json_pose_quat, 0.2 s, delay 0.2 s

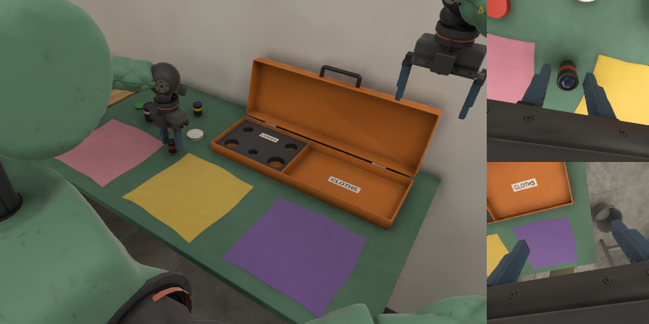R 732 -265 343, 0 0 -100, 0 -100 0, 110. L 626 367 39, 0 0 -100, -1 -100 0, 44. Camera -16 -333 714, 64 44 -63, 57 -82 1
{"right": {"position": [0.732, -0.265, 0.343], "rotation": [0.001, 1.000, 0.000, -0.001], "gripper": 0.110}, "left": {"position": [0.626, 0.367, 0.039], "rotation": [0.001, 1.000, -0.004, -0.001], "gripper": 0.044}}

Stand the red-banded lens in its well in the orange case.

{"right": {"rotation": [0.000, 1.000, 0.000, -0.001]}, "left": {"gripper": 0.037}}
